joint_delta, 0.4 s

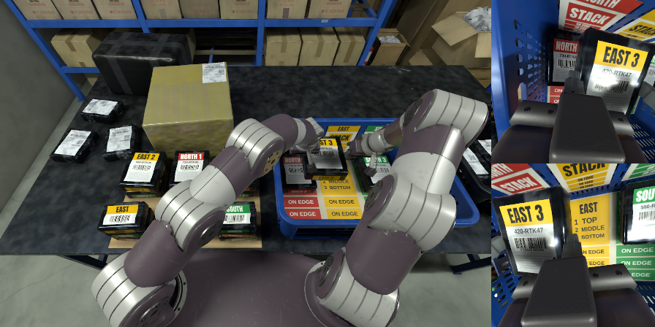R joints 31 42 16 88 47 27 -74, 522 -381 210, 37 16 -91, 6 -99 -15, 0. L joints -43 62 3 63 -16 31 53, 533 -213 212, 36 -15 -92, -6 -99 14, 0. Torso joints 806. Base. Head 0 55. Camera 16 -5 891, 57 0 -82, 0 -100 0

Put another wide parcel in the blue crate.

R498500500501502510499500 L499497501502506487497500 B500495500
